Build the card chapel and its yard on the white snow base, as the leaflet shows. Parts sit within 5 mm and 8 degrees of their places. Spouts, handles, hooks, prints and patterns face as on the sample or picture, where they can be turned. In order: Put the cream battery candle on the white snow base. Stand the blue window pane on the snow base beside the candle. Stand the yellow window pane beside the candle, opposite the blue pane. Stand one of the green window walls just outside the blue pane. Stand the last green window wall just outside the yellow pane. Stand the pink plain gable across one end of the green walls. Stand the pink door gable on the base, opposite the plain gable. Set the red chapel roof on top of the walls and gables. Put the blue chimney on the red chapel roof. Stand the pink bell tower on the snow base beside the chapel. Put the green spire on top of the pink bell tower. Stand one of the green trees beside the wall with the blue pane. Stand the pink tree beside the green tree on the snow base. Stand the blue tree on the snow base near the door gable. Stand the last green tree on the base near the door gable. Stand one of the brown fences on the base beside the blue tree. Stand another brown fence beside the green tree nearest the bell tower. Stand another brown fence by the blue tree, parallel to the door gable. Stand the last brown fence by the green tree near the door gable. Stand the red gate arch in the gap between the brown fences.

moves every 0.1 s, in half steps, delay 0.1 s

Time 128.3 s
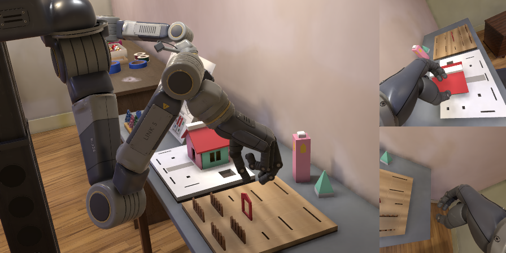C523 R523602432500600500600500493014t515532624i524561625m506562625r490541566l478539560e454613437 L493616574484598486435501576030t515476624i524431625m507430625r490460566l479461560e422561639

L464518558503462497500e414496508
L463516556504462499500e414496504
L461516557504464499500e416494499
L461516557504464499500e421488495
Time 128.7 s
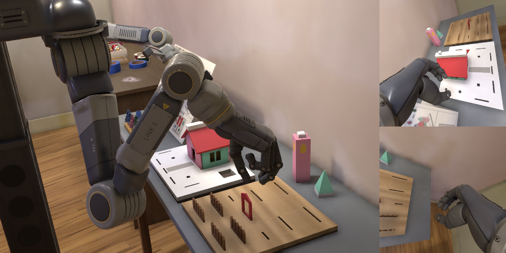C523 R523602432500600500600500493014t515532624i524561625m506562625r490541566l478539560e454613437 L486620586491598484416501554030t515476624i524431625m507430625r490460566l479461560e402561642

L463516556504462499500e428486490
L465516555504462499500
L463516556504462499500
L463516556504462499500
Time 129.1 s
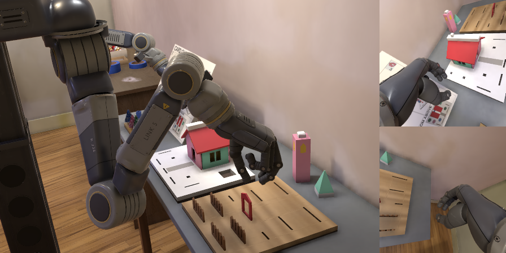C523 R523602432500600500600500493014t515532624i524561625m506562625r490541566l478539560e454613437 L478623599496599485404501528030t515476624i524431625m507430625r490460566l479461560e385559640

L463516556504464501500
L463516556503464501500e449494478
L463516556503462501500
L463516556504462501500
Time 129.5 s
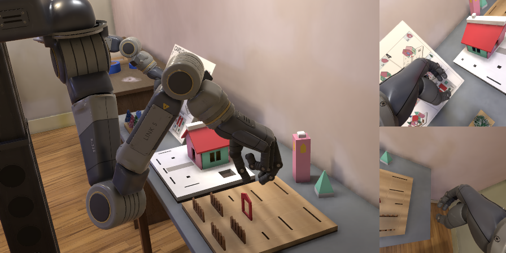C523 R523602432500600500600500493014t515532624i524561625m506562625r490541566l478539560e454614437 L471627612500599486400500500030t515476624i524431625m507430625r490460566l479461560e371558635

L465516555504462501500
L465516555504462501500
L463518556504462501500e468516471
L463518556505462502500e476500481
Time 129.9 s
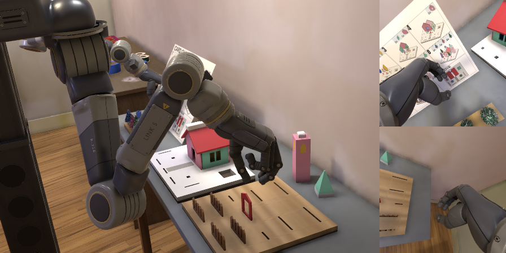C523 R523602432500600500600500493014t515532624i524561625m506562625r490541566l478539560e454614436 L463631625504599490404501471030t515476624i524431625m507430625r490460566l479461560e361561628

L463516556503462503500e483488489
L463516556503462503500e484488491
L465516555503464501500e488494491
L465516555503462501500e494494496
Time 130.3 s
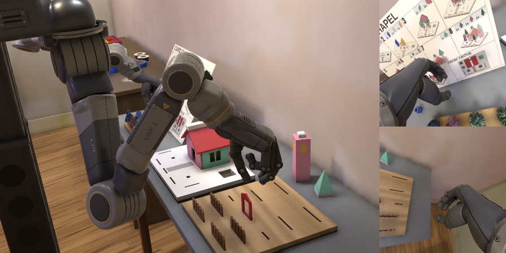C523 R523602432500600500600500493014t515532624i524561625m506562625r490541566l478539560e454613437 L455635637504600493416500445030t515476624i524431625m507430625r490460566l479461560e356560625

L465516555503462503500e498492501
L465516555503462503500e503498501
L465516555503462503500e503502501
L465516555503462503500e500508500
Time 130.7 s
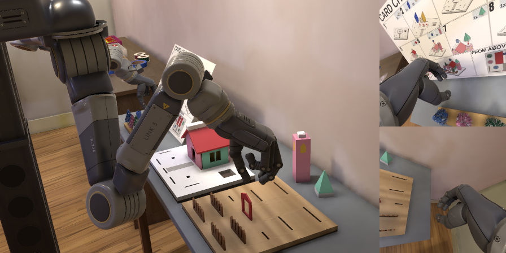C523 R523602432500600500600500493014t515532624i524561625m506562625r490541566l478539560e454613437 L448639650504600496436500423030t515476624i524431625m507430625r490460566l479461560e355559624

L465516555503462503500e509502507
L465516555501462504500e516490515
L465514555501462504500e516496513
L465516555501462504500
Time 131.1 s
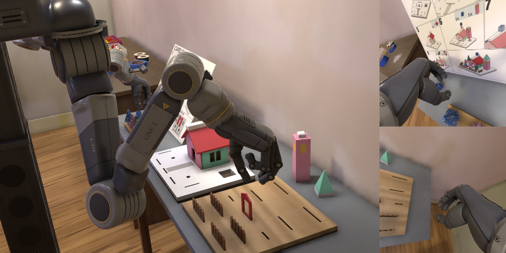C523 R523602432500600500600500493014t515532624i524561625m506562625r490541566l478539560e454613437 L440643663502600498460500408030t515476624i524431625m507430625r490460566l479461560e357558626

L468518552501466504500
L472520544501470504500
L481524528501480502500
L490524514503490501500
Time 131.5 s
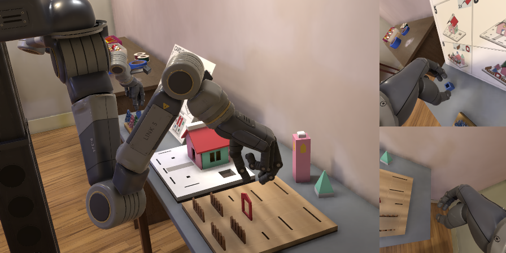C523 R523602432500600500600500493014t515532624i524561625m506562625r490541566l478539560e454613437 L434647674500600499484499401030t515476624i524431625m507430625r490460566l479461560e360563627

L495514504
L497504499
hold
hold
hold
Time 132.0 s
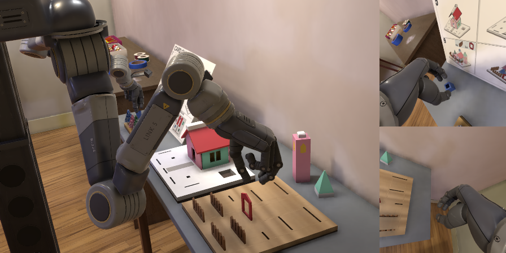C523 R523602432500600500600500493014t515532624i524561625m506562625r490541566l478539560e454613437 L433650675500600500486500401030t515476624i524431625m507430625r490460566l479461560e361566627

hold
hold
L499498496
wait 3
L499510498499500498500e503498503
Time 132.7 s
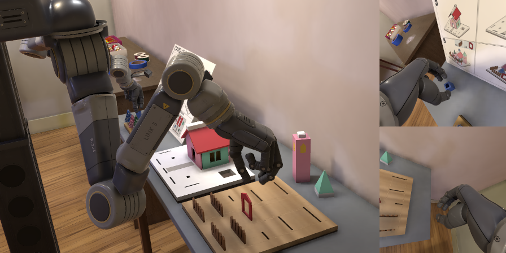C523 R523602432500600500600500493014t515532624i524561625m506562625r490541566l478539560e454613437 L433650674500600500486500401030t515476624i524431625m507430625r490460566l479461560e361566626

L497520499t500498500i500501500m500502500e504508501
L497522499t500495499m500502499r500500499l500499499
L497520499t500499500m500502500r499500500l500499500
L499512498t500497499r500500499l500500499
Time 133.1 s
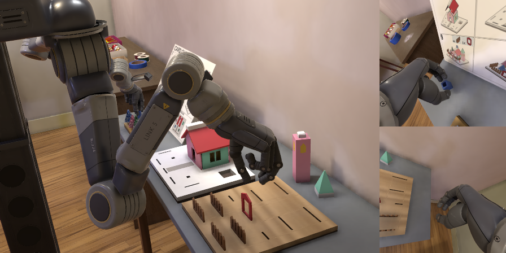C523 R523602432500600500600500493014t515532624i524561625m506562625r490541566l478539560e454613437 L433654674500600500486500401026t515473624i524432625m507432625r490460566l479461559e361568626

L499504498t500501500r500500501l500500501
hold
Lt500498501i500503501m500504500
Lm500505500
Lt500496500i500505500m500505500
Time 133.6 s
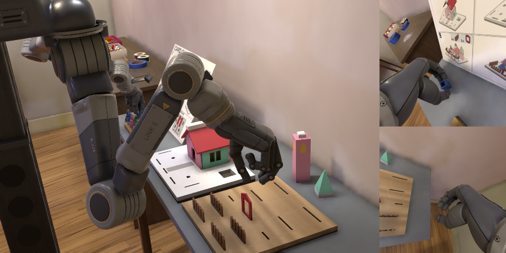C523 R523602432500600500600500493014t515532624i524561625m506562625r490541566l478539560e454613437 L433655674500600500486500401025t515473624i524432625m507433625r490460567l479461560e362569626

Lt500495500i500507500m500505500
Lt500495500i500506500m500505500
Lt500498500i500506500m500505500
Lt500497499i499502499m500501499r500500499l500500499
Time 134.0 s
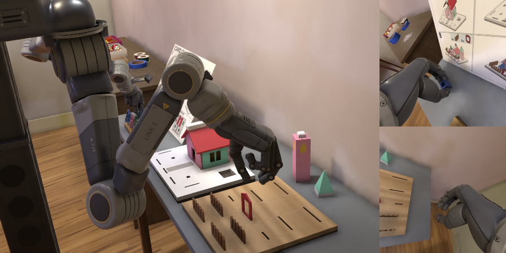C523 R523602432500600500600500493014t515532624i524561625m506562625r490541566l478539560e454613437 L433655674500600500486500401015t515469625i524438626m507439626r490460567l479461560e362569626

Lt501495498i499502499m500501499r500500497l500500498
Ll500500497
Lr500500497
Lr500500497l501500498
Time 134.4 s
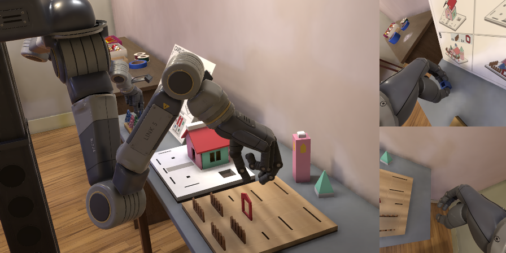C523 R523602432500600500600500493014t515532624i524561625m506562625r490541566l478539560e454613437 L433655674500600500486500401015t515469624i524439626m507439626r490460564l478461558e362569626

hold
Lt500496499r500499498l500499498
L497496499
L497492499
L500484500
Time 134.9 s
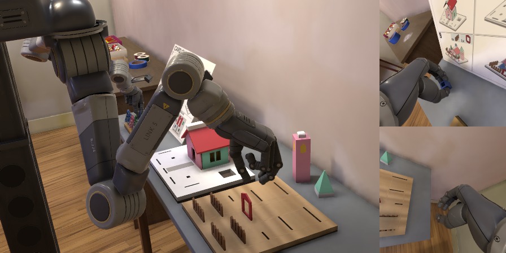C523 R523602432500600500600500493014t515532624i524561625m506562625r490541566l478539560e454613437 L433655674500600500486500401015t515469624i524439626m507439626r490459561l478460555e362569626

L499476498
L499470498
L497474499
L497480499
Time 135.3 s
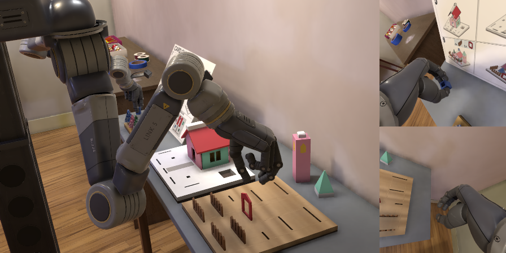C523 R523602432500600500600500493014t515532624i524561625m506562625r490541566l478539560e454613437 L433650674500600500486500401015t515469624i524439626m507439626r490459561l478460555e361566626

hold
hold
hold
L504496492504500499500e500500500
